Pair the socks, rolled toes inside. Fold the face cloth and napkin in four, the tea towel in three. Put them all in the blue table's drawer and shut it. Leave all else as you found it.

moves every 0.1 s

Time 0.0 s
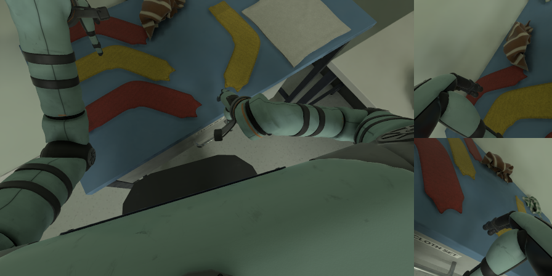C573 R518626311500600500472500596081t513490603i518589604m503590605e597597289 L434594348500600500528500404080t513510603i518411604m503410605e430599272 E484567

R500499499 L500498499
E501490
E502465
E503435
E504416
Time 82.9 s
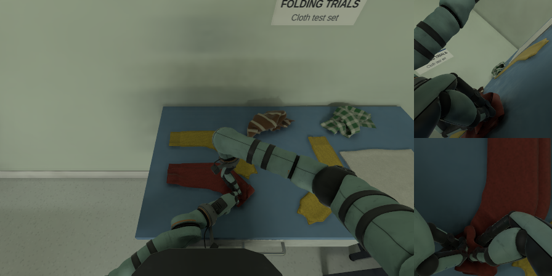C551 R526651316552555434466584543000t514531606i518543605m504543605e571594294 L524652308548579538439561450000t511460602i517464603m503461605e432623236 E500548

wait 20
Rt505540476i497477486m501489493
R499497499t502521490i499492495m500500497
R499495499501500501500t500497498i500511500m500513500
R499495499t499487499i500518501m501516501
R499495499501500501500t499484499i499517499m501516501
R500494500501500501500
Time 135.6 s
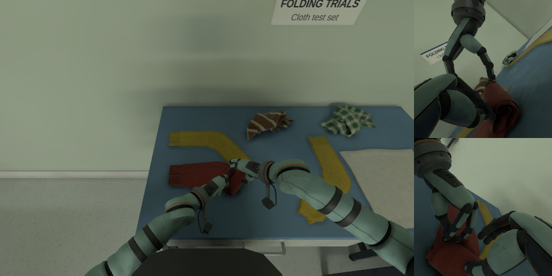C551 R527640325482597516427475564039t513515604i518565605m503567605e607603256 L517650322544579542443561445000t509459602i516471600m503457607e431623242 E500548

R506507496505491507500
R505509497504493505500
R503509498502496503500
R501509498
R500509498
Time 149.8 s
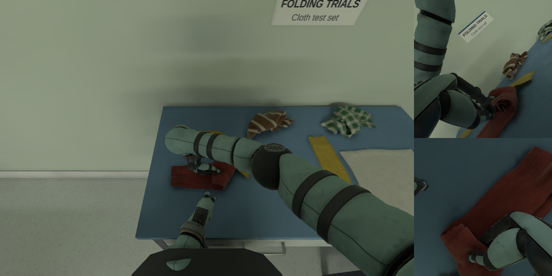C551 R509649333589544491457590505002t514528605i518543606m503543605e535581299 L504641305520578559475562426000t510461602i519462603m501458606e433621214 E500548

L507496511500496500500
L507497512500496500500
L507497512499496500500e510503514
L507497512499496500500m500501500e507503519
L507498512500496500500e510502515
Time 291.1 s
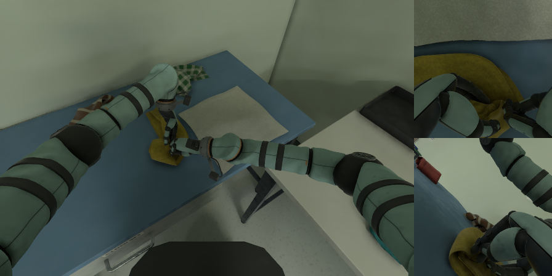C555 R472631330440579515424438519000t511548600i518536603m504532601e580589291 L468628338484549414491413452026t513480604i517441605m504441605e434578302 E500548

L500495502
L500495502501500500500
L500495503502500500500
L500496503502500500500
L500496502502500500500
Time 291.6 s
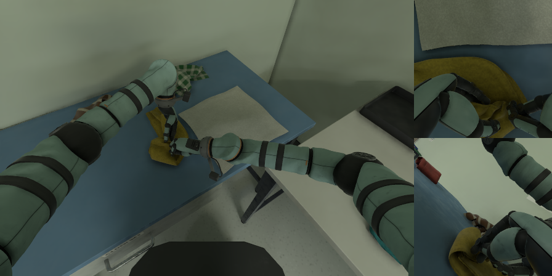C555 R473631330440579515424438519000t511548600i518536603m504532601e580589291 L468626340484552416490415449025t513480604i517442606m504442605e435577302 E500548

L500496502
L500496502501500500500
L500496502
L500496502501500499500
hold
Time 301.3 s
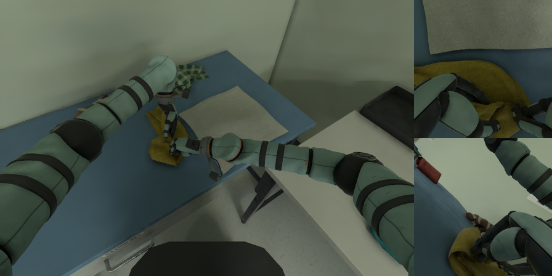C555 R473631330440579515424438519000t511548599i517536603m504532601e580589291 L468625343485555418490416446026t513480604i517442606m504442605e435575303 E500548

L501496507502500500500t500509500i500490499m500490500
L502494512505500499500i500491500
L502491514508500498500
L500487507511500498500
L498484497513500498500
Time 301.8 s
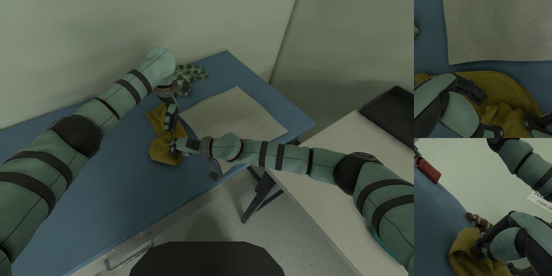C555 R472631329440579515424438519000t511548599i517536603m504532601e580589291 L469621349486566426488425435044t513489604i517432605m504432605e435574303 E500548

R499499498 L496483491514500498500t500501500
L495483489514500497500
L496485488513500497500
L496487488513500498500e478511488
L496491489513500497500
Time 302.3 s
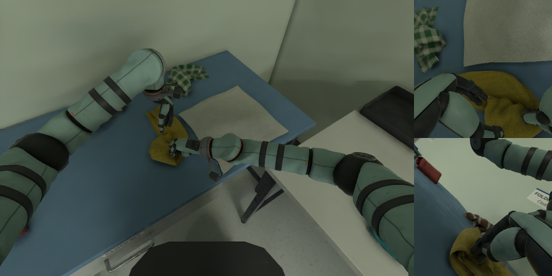C555 R473631329440579515424438519000t511548599i517536603m504532601e580589291 L467614345489583445485444419045t513489604i517432605m504432605e418579297 E500548

L497495489513500497500
L497497489513500498500
R500498499 L497498489513500498500
L498498489513500497500
L498499489513500497500
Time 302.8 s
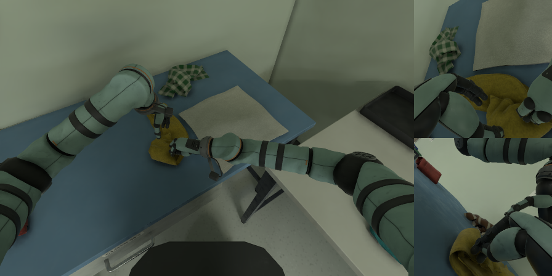C555 R472630330440579515424438519000t511548599i517536603m504532601e580589291 L466614340494595469482468407045t513489604i517432605m504432605e408586288 E500548

L498500489513500498500
L498501489513500498500
L499502488513500497500
L499502488514500497500
L498503488514500498500
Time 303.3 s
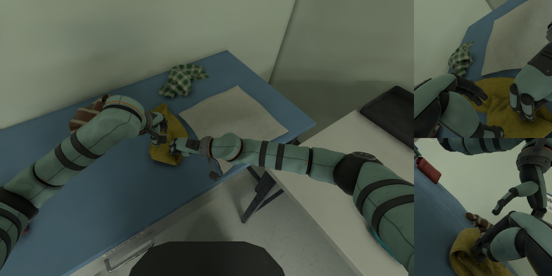C555 R472630330440579515424438519000t511548599i517536603m504532601e580589291 L465615335500600497482497402045t513489604i517432605m504432605e402594276 E500548

L499504488513500498500
L500505489513500498500
L499505489512500498500
L499504491510500498500
L500503494507500499500
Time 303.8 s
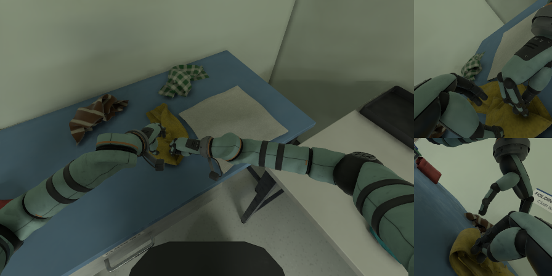C555 R473630330440579515424438519000t511548599i517536603m504532601e580589292 L464618330504598519482519404045t513489604i517432605m504432605e397600264 E500548

hold
hold
L501499499
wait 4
L501498500
hold
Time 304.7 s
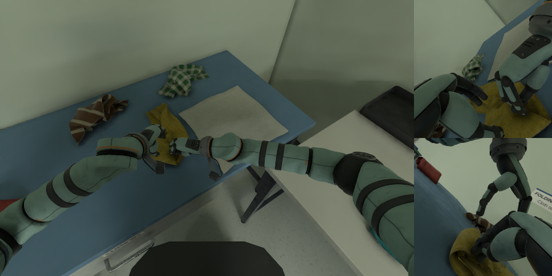C555 R472630330440579515424438519000t511548599i517536603m504532601e580589292 L464619330504598520482520404045t513489604i517432605m504432605e397600262 E500548

L501499499
hold
hold
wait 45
L501499497502500499500i500501500
L501501495504500499500
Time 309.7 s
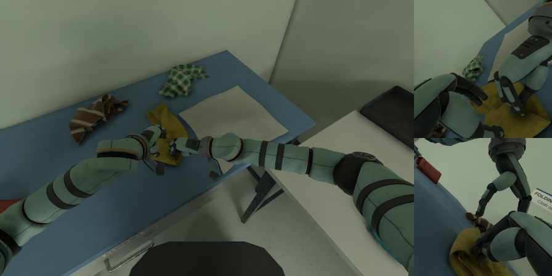C555 R472630330440579515424438519000t511549599i517536603m504532601e580589292 L465619330504598521482522404045t513489604i517432605m504432605e397601261 E500548

L500504492506501499500
L500507491507501498500
L500509491507501498500
L500509492506501499500
L501510495504500500500
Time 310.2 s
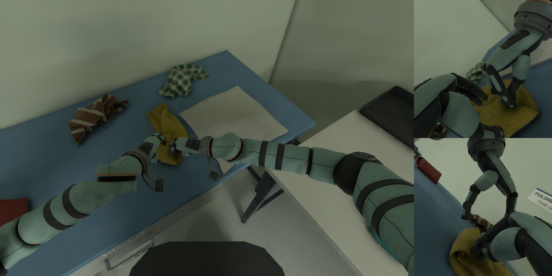C555 R473630330440579515424438519000t511549599i517536603m504532601e580589292 L465624326507594533481534408044t513489604i517433605m504432605e394603253 E500548

L501511498
L501511499
L501511499
L500511499
L500510499
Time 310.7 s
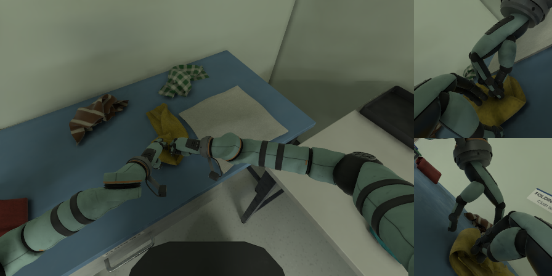C555 R472630330440579515424438519000t511549599i517536603m504532601e580589292 L465631326507594534481534408044t513489604i517433605m504432605e395604250 E500548

L500507499
L500504499
L501501499
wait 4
Lt501500500
Lt501500501
hold
hold
hold
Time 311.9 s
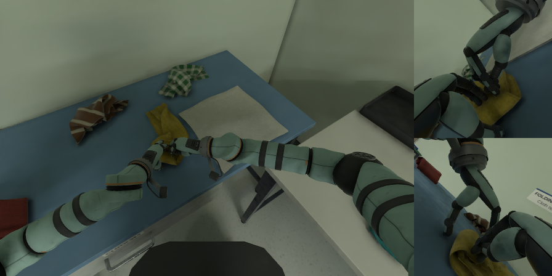C555 R472630330440579515424438519000t511549599i517535603m504532601e580589292 L465633326507594534481534408044t513489605i517433605m504432605e395605249 E500548

hold
R505493497t506521486i497481488m501494497 L501500503502500499500t500498500i500503500m500502500
R511488495500501500500t507523483i497480486m501493496 L502502505503500499500t500496499i500505500m500505500
R513488498i496479486 L502503505503500500500t500495499i500505500
R513489502500499500500m501493495 L501502505t500496500i500505500m500505500
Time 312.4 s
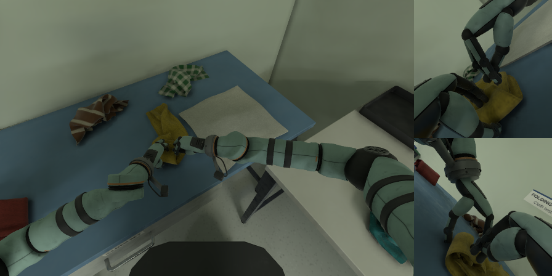C555 R476627329441579516424439520000t511549599i517535602m504532602e585585293 L465633328507593536482537409035t513484604i517437605m504436605e396605250 E500548

R514489505500497500500e510498496 L501502504t500497500i500505500m500504500
R514490507500496500500e508502494 Lt500497500i500505500m500504500
R513492508500494500500t501486506i501507502m499510503 L500501501t500497500i500505500m500504500
R513494508500493500500t501486507i501507501 L500501501i500505500m500504501
R512494509500493500500t501497503i500498497m499507501 L501501501t500498501i500506500m500504501
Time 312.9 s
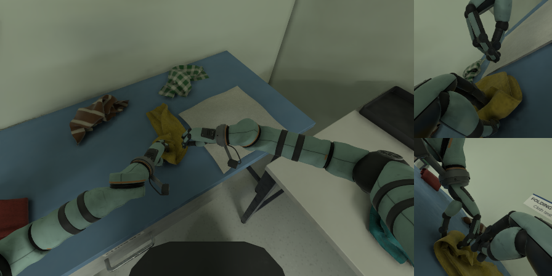C555 R484623333439579510422439512000t512548601i519540604m504535601e589586291 L465634329508593537482537409023t513479604i517444606m504442606e396605250 E500548

R511495509500493500500t500497502i500496498m499506502 Lt500498501i500506500m500505500
R511496508500493500500t500493503i500499500m499506503 L500501500t500497501i500506500m500506500
R510497508500493500500t499488504i501502501m499507503 Lt500496500i500507499m500506499
R510497508500493500500m499507503 L500501501t500495500i500508500m500506500
R510497508500493500500t498488504 Lt500495499i500508499m500506499
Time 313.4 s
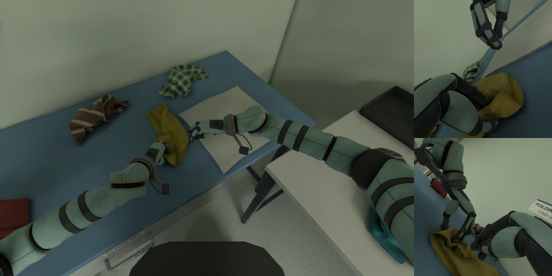C555 R489622338439579502421439502000t512547602i520541604m504537601e587585292 L466634330508593537482538409013t513475605i518450606m504449606e396605251 E500548

R509497508500493500500t498489503 Lt500494500i500509499m500506500
R508498507500494500500i500501501 Lt500498499i500505498m500507499
R505498504500496500500t497490503i501501501 Lm500507499
R502498501t497493502i501499500m499504503 Lt500498499m500508498
Lt501489497i499509497m500505497
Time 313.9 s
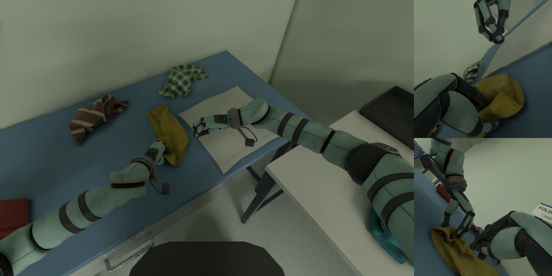C555 R493621341438579496421438495000t512547601i521540604m504537601e585583294 L466634330508593537482538409010t513476605i518453606m503454607e396605250 E500548

Lt502474490i498519492m501509494
Rt497493502m499505503 Lt505461481i497527486m501513492
Rt497493502 Lt505460478i497528484m501514492
Lt505462478
Lt505462477i496528483m501515491
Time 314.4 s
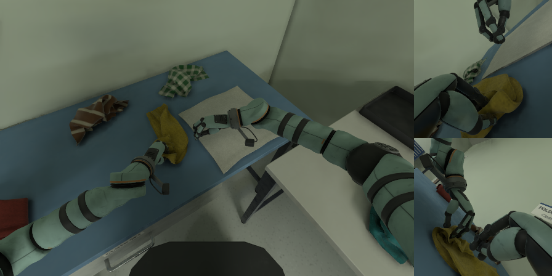C555 R493621341439579496421438495000t513546601i521540604m504536601e585583294 L466634330508593537482538409004t513472604i518455606m502454605e396605250 E500548

Lt506461477i497529483m502515492
Li497530483
Lm502516492
hold
Ri500500501 Li496530482
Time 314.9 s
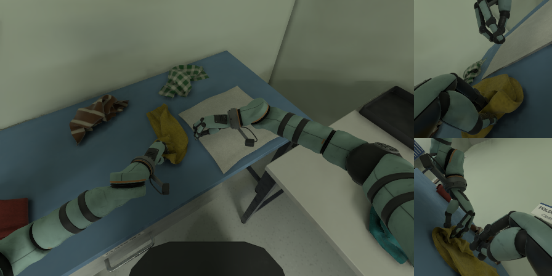C555 R493621341439579496421438495000t513546601i521540604m504536601e585583294 L466634330508592537482538409004t513472604i518455606m504454606e396605250 E500548

Rt496493502m500505503 Lm501517491
L499501499499500500500
Rt496491503i500501500m499506503 L500500499497500500500t506460476i496530482
Rm499506503 L500498500494500501500
L500495501490499502500
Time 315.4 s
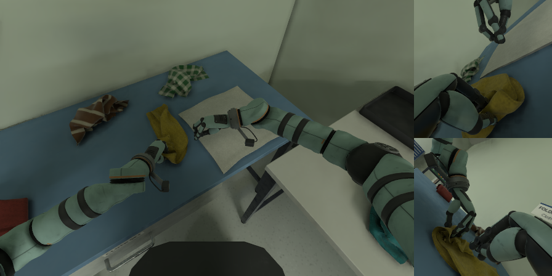C555 R493621341439579496421438495000t513545601i522541605m504536601e585583294 L465633330507595531482532407004t513472604i518456606m503455606e396605252 E500548

L500493502488498503500
L500491502486498503500
Ri501501499 L500491502485498503500i496530482
Ri501501499 L500491502485498503500e508494524
Rt495492503i501501499 L500491503485498502500t506459476
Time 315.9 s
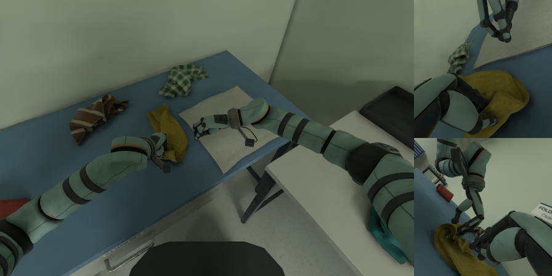C555 R493621340439579496421438495000t513545602i522540605m504536600e585583294 L465630331501600505484505401003t513472605i518457606m503456606e400603263 E500548

Ri501501499 L500492504485497502500
Ri501502499 L501493504486497502500m502516491
Rt495491503 L501493504486497502500
Ri500502499 L502493505485496502500t506458475
Rt495494502i500500499m499505503 L502493506485495502500
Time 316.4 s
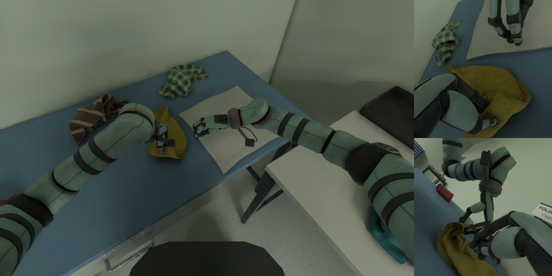C555 R493621340439579496421438495000t513544603i523542604m504536601e585583294 L466626333498597477491477403003t513473605i518458606m503457606e407600275 E500548

Rt495491502i500501500m499506503 L503494507486495501500
L503495507486495501500
Rt495491502 L502495507486495501500
L502496507486495500500
Rt495494501i499498499m499505503 L502497507486495500500
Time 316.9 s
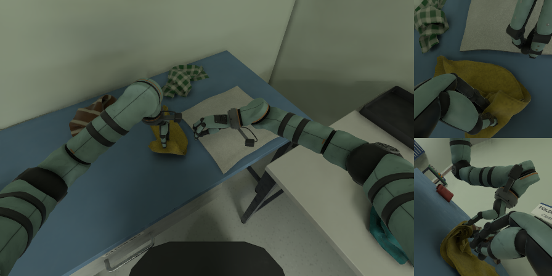C555 R493621340439579496421438495000t513544603i522542604m504537601e585583294 L467625336500589454500454411003t512473605i518458606m503457606e413593286 E500548

L502498507486495500500t506457475
L502499508487495499500
L501500508487495499500
Rt495494502 L501500508486495499500
L501501509486495499500m502516491
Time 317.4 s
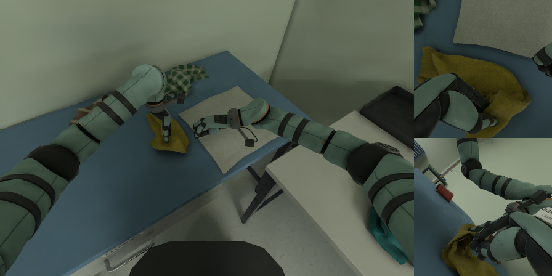C555 R493621340439579496421438495000t512544602i522541603m504536600e585583293 L468625340508570429507429430003t512473605i518458605m503457606e420585295 E500548

L501502509487495499500
L501502508487495498500
L500504508488495498500i496528482
L500508508489496498500
L500510507490496498500
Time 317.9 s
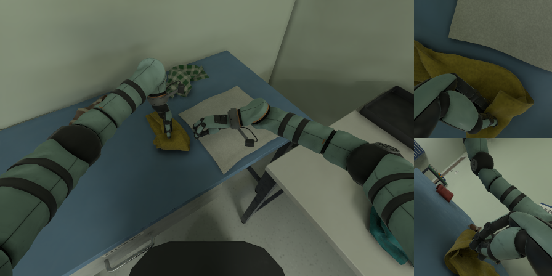C555 R493621340439579496421438495000t512545602i522541603m504537601e585583293 L468628345517550415510414451002t512473605i518459605m503457606e434578302 E500548

L500508504493497498500
L500505501496499499500
L500502498
hold
Ri499499500
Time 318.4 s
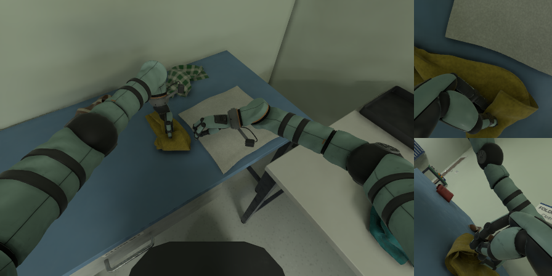C555 R493621340439579496421438495000t512545602i522541603m504537601e585583293 L469631347519545413509411456002t512473605i518459605m503458606e444572304 E500548

hold
hold
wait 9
R498498500
R495498503
R491499505500499499500
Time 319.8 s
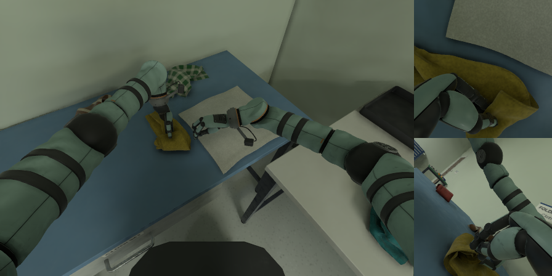C555 R492621341438579496421438495000t512544602i522541604m504536601e584583294 L469631347519545413509411456002t512474605i518459605m503458606e443572304 E500548

R488499507500498499500
R487499507500497500500
R486500506500497500500
R485500505501498500500
R485501504501498500500
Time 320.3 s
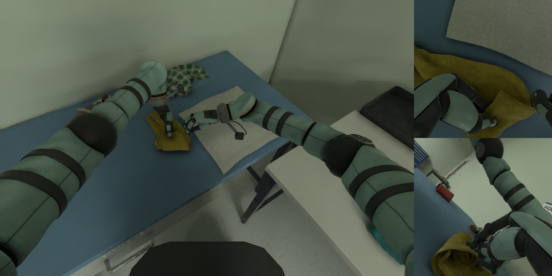C555 R485622345439579493422439491000t512544602i522541603m504536601e573582298 L469631347519545413509411456002t512474605i518459605m503458606e444572304 E500548

R485502501500497500500
R485503498500497500500
R486506497500498500500
R489509496500498499500
R493510497t497501499i498493497m500499502
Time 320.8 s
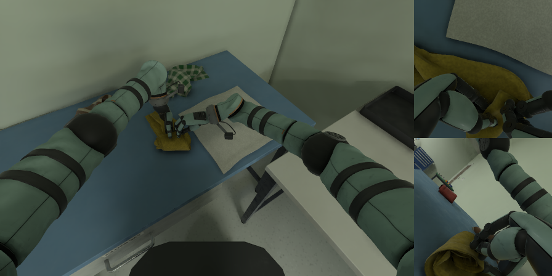C555 R477625345439579490422438488000t512544602i522541603m504536601e561582299 L469631347519545413509411456002t512474605i518459605m503458606e444572304 E500548

R496511498501500500500t500515491i496485493m500494500
R498509498t503527479i494479488m501491496
R500506498i496480488m501492496 L500497497
R500503498t505524481i498479487
R500501498
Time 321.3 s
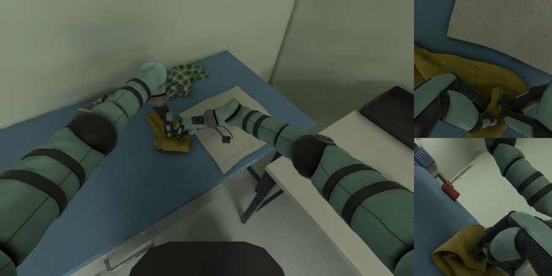C555 R476630345439579490422439487000t511549599i517534602m504532600e557583299 L468631347519545413510411456002t513473605i518457606m503458606e444572304 E500548

Rt506522484
Ri498481487
Lt506458476
L501496498t504467484i498520489m501507494
Rt507523483i497481487 L500496499501499500500t501489496i500500498m500494499
L500495499t500505499i500485500m500487499
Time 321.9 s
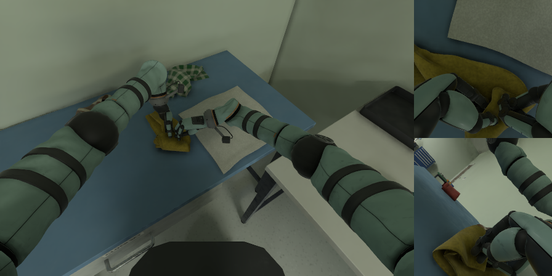C555 R476630345440579490422439487000t510549599i517534602m504531600e557583299 L468631347519546413510411455004t513472605i518455606m503455605e444572304 E500548

L499495500501500500500t500508500i500486499m500485500
L499495501502500500500t499510500i500488499m501487500
L498495501502500501500i500495499m501490500
L497496501502500501500t500502500i500499500m501492500
L498496500502500500500i500501500
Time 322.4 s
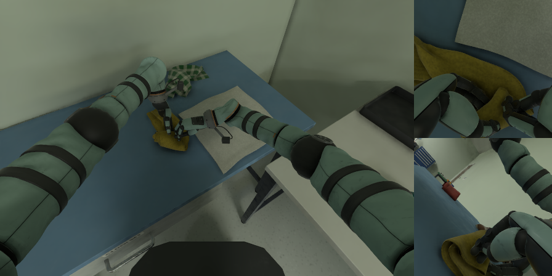C555 R476631345440579490422439487000t511549599i517534602m504531600e556583299 L468629349519548415511412453027t512481604i518440605m504442604e445570305 E500548

L498495500502500500500t500499500m500495501
L498495501502500501500i500501500
L498495501502500501500m499498501
L499495500503500500500m499500501
L498495499503500500500m499501501
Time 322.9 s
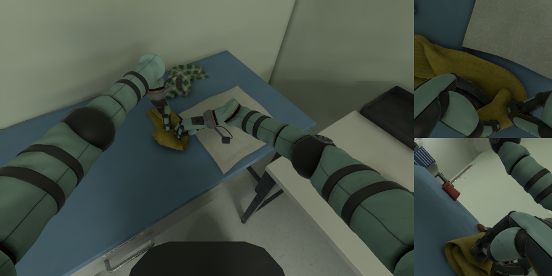C555 R476631345440579490422439487000t511549599i517534602m504531600e556583298 L467628352519552417512415449028t513480604i518442605m503437605e442570305 E500548

L497494500502500501500m500504500
L498494500502500501500
L499494500502500500500
L499495500502500500500
L499495500502500501500m500501500
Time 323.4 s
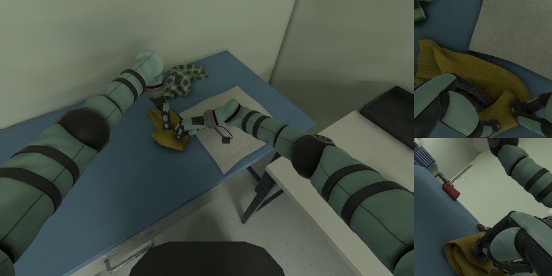C555 R476631345440579490422439487000t511549599i517534602m504531600e557583298 L466626353518556419512417446026t513480604i518442605m503441605e440570305 E500548

L499495499502499501500
L499496499
hold
hold
hold
hold
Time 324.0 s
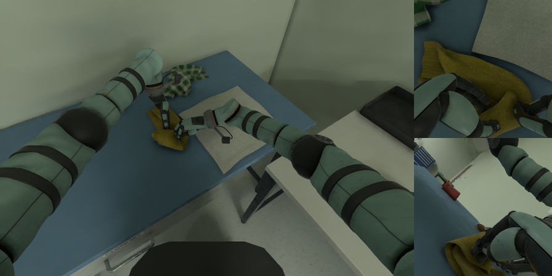C555 R476631345440579490422439487000t511549599i517534602m504531600e557583298 L466625354518557420514418444025t513480604i518442605m503442605e440570305 E500548

hold
L499497495
hold
hold
hold
hold
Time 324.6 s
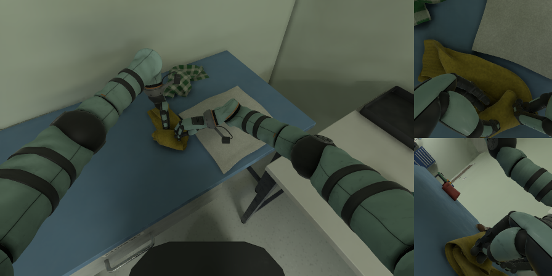C555 R476631345440579490422439487000t511549599i517534602m504531600e557583298 L465625354518557420513418444025t513480604i518442605m503442605e438571305 E500548

L500494497503500500500t500506500i500494500m500494500
L500490496506501501500t500510500i500490500m500490500
L499486495508501502500
L498482495511500502500t500505500
L498482495513500503500
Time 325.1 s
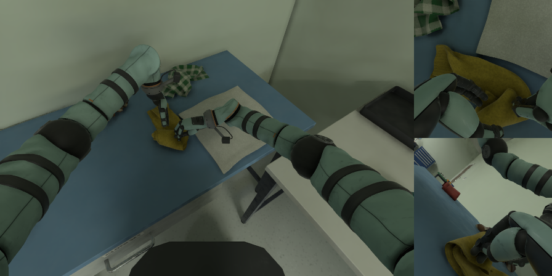C555 R476631345440579490422439487000t511549599i517534602m504531600e557583298 L465621353516566427515425436043t513488604i518433605m503433605e428575302 E500548

L499483494513500503500e482508492
L500486494513501503500
L500490494513501503500
L500493494513501502500
L500496494513501502500
